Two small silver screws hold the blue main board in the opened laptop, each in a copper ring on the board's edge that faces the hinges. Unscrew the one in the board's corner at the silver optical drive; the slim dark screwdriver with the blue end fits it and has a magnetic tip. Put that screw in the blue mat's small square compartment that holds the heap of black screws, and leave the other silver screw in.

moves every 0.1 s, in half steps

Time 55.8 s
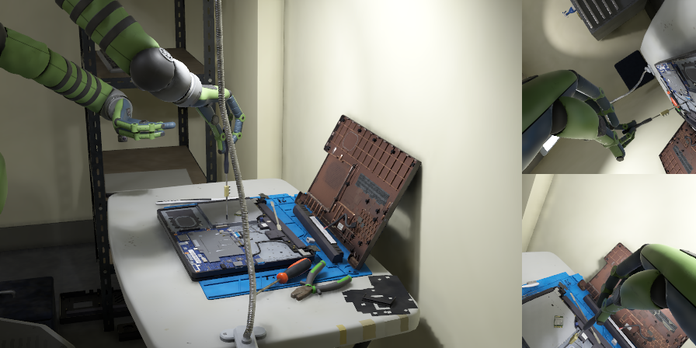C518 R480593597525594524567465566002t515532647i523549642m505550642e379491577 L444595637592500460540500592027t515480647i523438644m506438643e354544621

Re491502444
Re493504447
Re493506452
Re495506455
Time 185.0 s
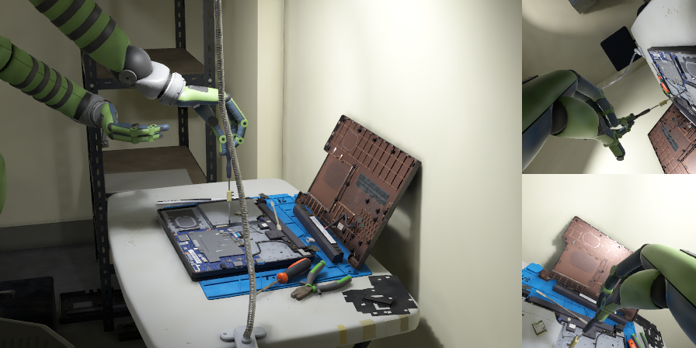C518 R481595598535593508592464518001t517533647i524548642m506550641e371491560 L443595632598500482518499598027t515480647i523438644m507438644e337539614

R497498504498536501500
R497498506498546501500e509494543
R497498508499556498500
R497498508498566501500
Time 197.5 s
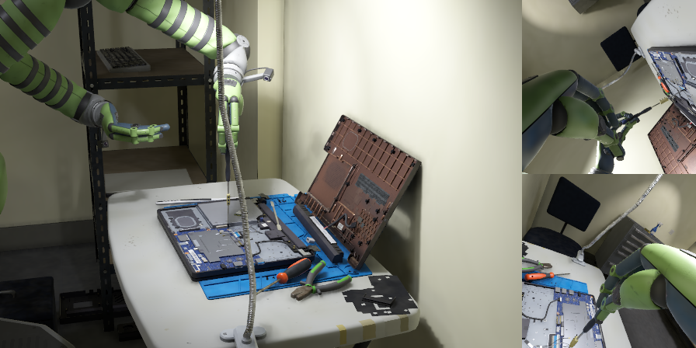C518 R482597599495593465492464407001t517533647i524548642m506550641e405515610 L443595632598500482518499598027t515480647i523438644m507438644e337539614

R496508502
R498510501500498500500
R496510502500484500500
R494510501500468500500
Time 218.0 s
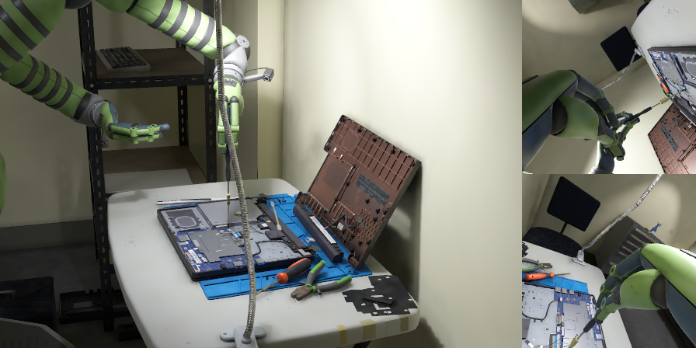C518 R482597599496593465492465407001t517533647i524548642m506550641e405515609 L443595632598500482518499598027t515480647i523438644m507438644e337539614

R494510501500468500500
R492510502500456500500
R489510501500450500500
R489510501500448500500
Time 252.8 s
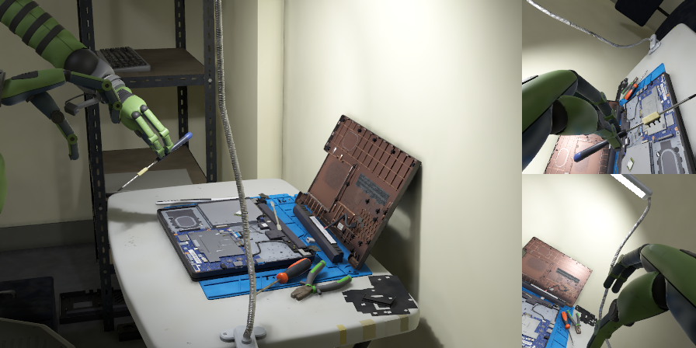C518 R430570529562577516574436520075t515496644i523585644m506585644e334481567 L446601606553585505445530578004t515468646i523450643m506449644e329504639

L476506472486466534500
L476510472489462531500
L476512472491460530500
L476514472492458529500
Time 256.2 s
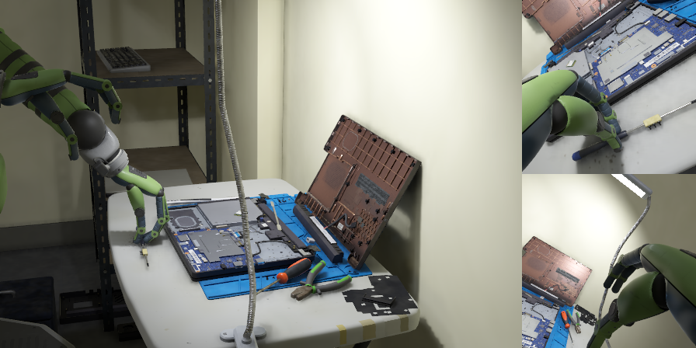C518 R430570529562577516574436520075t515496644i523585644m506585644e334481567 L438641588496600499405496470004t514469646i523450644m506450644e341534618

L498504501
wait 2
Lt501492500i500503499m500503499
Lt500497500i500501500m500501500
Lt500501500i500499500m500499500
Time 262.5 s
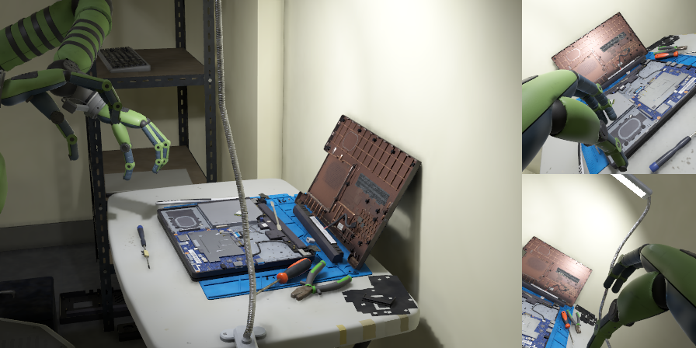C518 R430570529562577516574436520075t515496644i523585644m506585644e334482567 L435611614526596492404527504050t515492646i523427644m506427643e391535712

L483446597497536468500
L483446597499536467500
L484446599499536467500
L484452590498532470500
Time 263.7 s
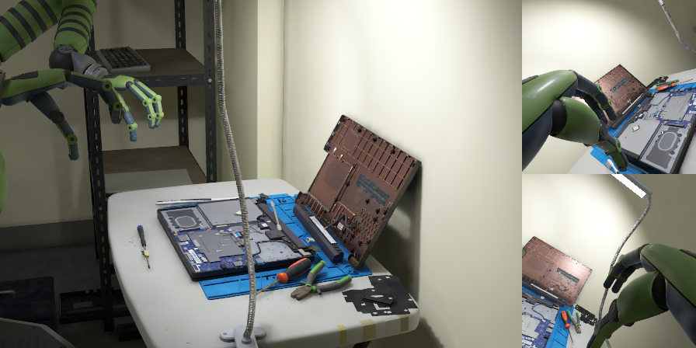C518 R430570530562577516574436520075t515496644i523585644m506585644e334481566 L432597639548584477422554532050t515492646i523427644m506427643e371527749

hold
hold
hold
hold
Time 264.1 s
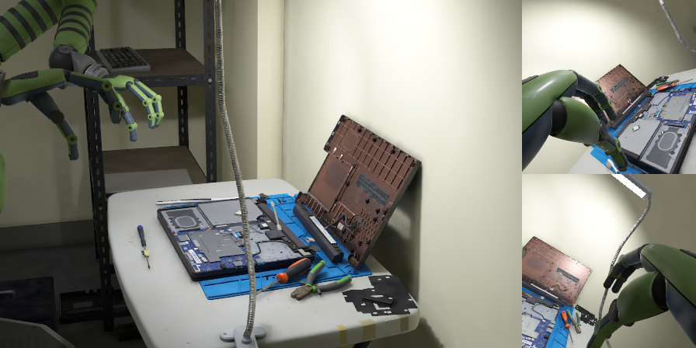C518 R430570530562577516574436520075t515496644i523585644m506585644e334481567 L432597639548584477422554532050t515492646i523427644m506427643e371527749

done
